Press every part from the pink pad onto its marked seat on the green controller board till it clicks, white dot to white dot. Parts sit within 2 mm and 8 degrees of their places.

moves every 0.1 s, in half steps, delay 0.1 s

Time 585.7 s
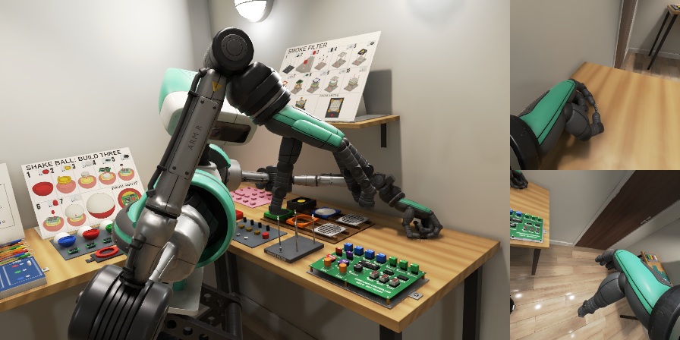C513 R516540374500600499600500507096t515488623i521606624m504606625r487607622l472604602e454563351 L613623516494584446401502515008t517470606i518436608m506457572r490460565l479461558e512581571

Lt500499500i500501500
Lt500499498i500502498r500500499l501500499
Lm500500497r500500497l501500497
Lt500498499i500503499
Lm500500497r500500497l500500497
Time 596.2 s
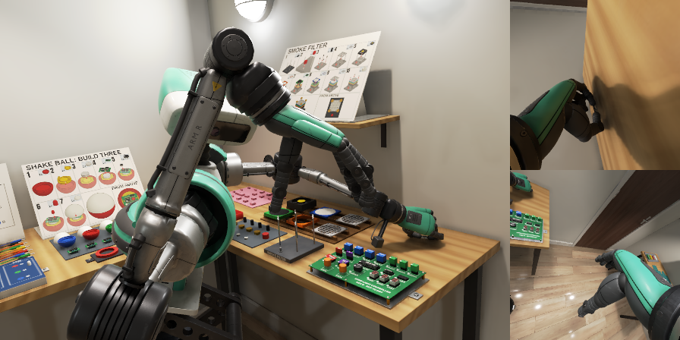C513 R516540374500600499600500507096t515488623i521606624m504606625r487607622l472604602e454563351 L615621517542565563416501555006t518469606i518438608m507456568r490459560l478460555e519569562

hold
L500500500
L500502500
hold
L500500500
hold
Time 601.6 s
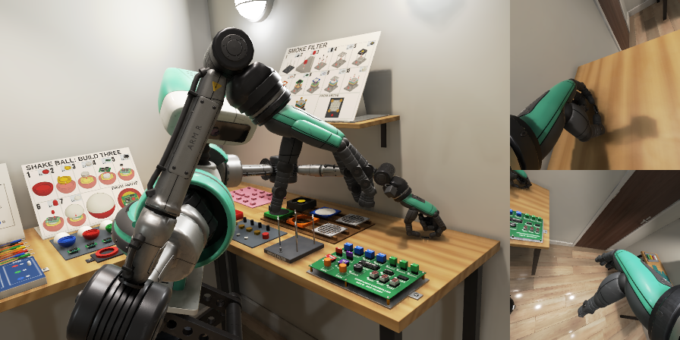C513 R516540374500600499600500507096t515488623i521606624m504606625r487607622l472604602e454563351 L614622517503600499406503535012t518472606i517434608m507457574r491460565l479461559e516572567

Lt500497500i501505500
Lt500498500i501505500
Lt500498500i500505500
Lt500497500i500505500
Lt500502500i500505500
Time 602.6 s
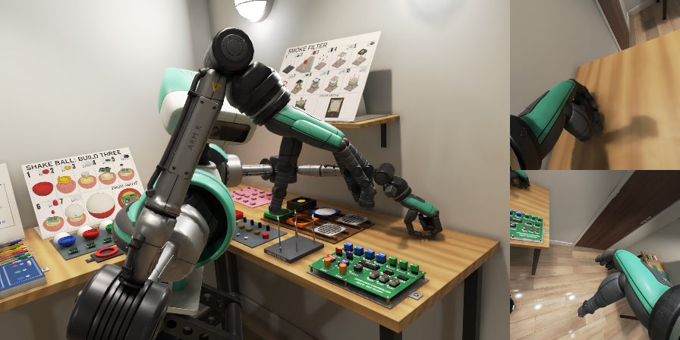C513 R516540374500600499600500507096t515488623i521606624m504606625r487607622l472604602e454563351 L614622517503600499406503535000t518466606i519447607m507457574r490460565l479461559e516572567

Lt500500502i500500502m500500502r500500502l500500502
Lt500497502i500500502
Lr500500503
Lt500495500
Lt500498500
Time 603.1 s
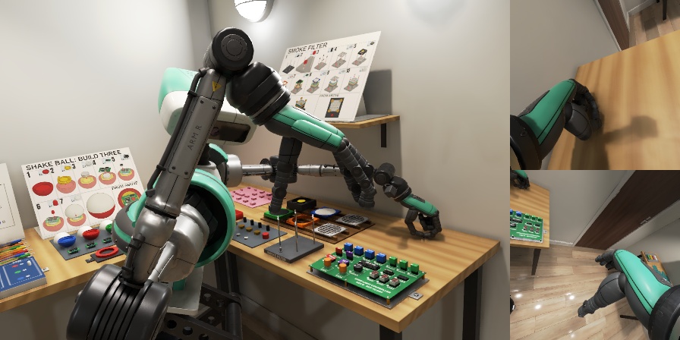C513 R516540374501600499600500507096t515488623i521606624m504606625r487607622l472604602e454563351 L614622517503600499406503535000t517462607i519448608m507457574r490460566l478461560e516572567

Lt500498498i500503498m500500499r500500499l501500499
Lt501497498i501504498m500500498r500500498l501500498
L500498500t500498498i500502498
L500494500t500500499i499498500m499500500r500500501l500500501
Lt500507500i498490500m499500502
Lt500512501i498485500
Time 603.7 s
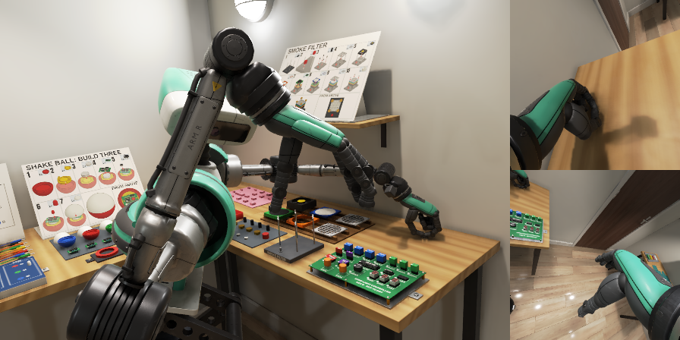C513 R516540374500600499600500507096t515488623i521606624m504606625r487607622l472604602e454563351 L614621517503600499406503535000t517460606i519448607m506457573r490460565l479461558e516572567

Lt500512502m500500501
Lt500507501
Lt500502500
hold
hold
L500500500500508500500
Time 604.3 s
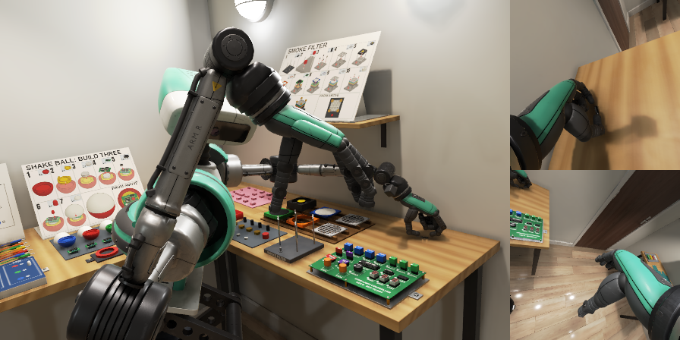C513 R516540374500600499600500507096t515488623i521606624m504606625r487607622l472604602e454563351 L614621517503600499406503535013t517473607i517433607m506457574r490460566l479461560e516572567

L502502500502516500500
L502506500500512500500
L500506500t500499499
L498504500500502500500t500499500i500501500
hold
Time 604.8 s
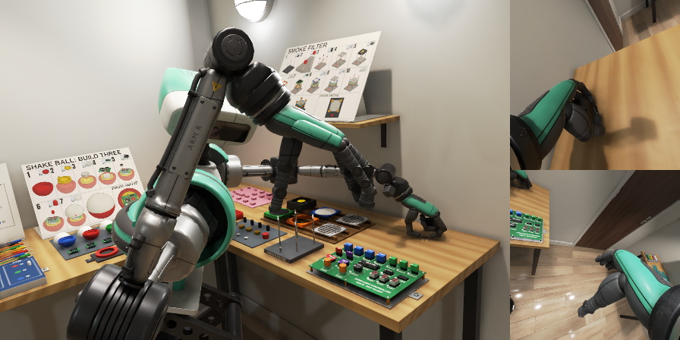C513 R516540374500600499600500507096t515488623i521606624m504606625r487607622l472604602e454563351 L615622517503600499409503542012t517472606i517433607m506457574r490460566l479461560e516573566

hold
Lt500498500i500502500
Lt500496500i501505500
Lt500496500
Lt500497500i500505500
Lt500500499i499500500
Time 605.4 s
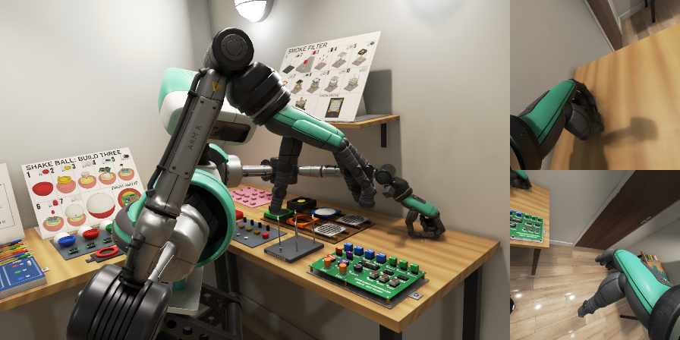C513 R516540374500600499600500507096t515488623i521606624m504606625r487607622l472604602e454563351 L614623517503600499410503542006t517469607i518438608m506457574r490460566l479461560e516573566

L500500500i500502499m500500499r500500499l500500499
Lt500498498i501504498m500500497r500500497l500500497
Lm500500497l501500497
Lt501497499i501504499m500500497r500500497
Lt500497499m500500497r500500497l501499498
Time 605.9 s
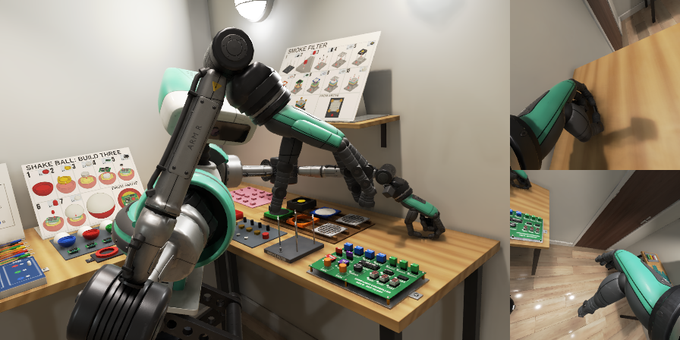C513 R516540374501600499600500507096t515488623i521606624m504606625r487607622l472604602e454563351 L614623517503600499409503542006t518469606i518438608m506457571r490460563l479461557e516573566

Lm500500497l500500498
Lm500500497r500500497l500500498
L500494500m500500497l500500498
L500488500
L500482500m500499498r500499499l500499498
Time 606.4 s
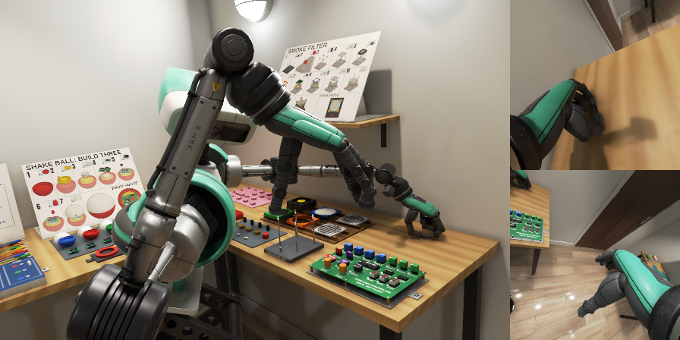C513 R516540374500600499600500507096t515488623i521606624m504606625r487607622l472604602e454563351 L614622517503600499410503542006t518469607i518438608m506457566r490460559l479460554e516573566

L500478500
L500474500
L498466500502500502500r499499499
L498450496
L494436486502502502500
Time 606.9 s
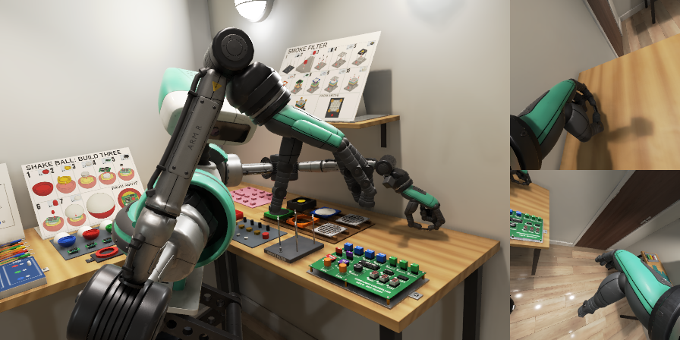C513 R516540374500600499600500507096t515488623i521606624m504606625r487607622l472604602e454563351 L614613516502600500409502542007t518469607i518438608m506456565r490459558l478459552e517569566

L482452452502508502500e508474488
L470476418502514502500e510482482
L458492400502518502500e510494478
L450498396500518502500e510498478
L440498398500520502500
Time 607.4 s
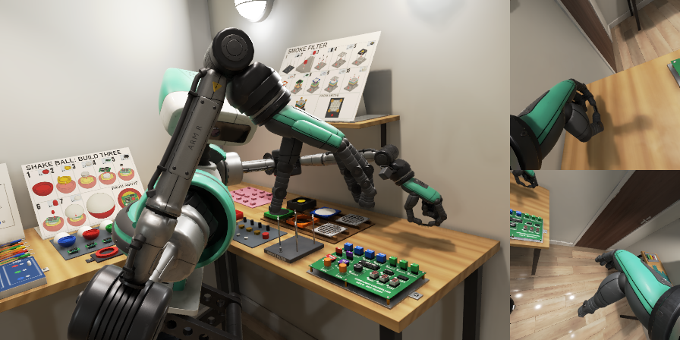C513 R516540374500600499600500507096t515488623i521606624m504606625r487607622l472604602e454563351 L605606495501600501415500553007t518469607i518438608m506456565r490459558l478459552e520565562

L430498402502520502500
L428486406502520502500
L430478408500520502500
L432476406500520502500e512486466
L434484406500520502500e512486460
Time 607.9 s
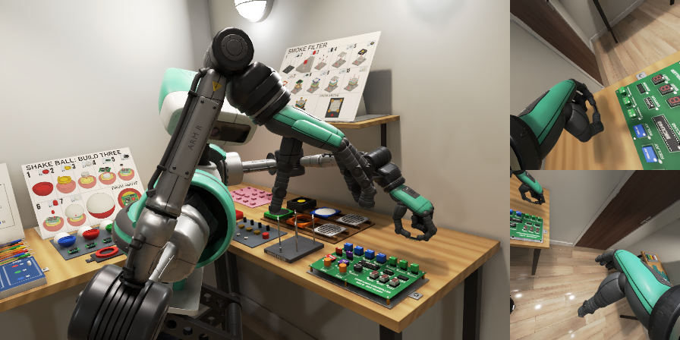C513 R516540374500600499600500507096t515488623i521606624m504606625r487607622l472604602e454563351 L586602469500600502427498569007t518469607i518438608m506456565r490459558l478459552e522563555

L440498412500520502500
L448514424500518502500
L468538454502510502500
L488554482
L498548498500500502500
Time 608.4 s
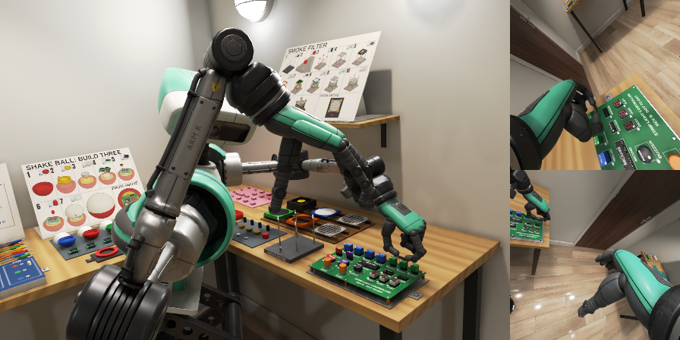C513 R516540374500600499600500507096t515488623i521606624m504606625r487607622l472604602e454563351 L575609453499600504436496577007t518469607i518438608m506456565r490459558l478459552e524566546

L500532500
L500514500
L500504500
hold
hold
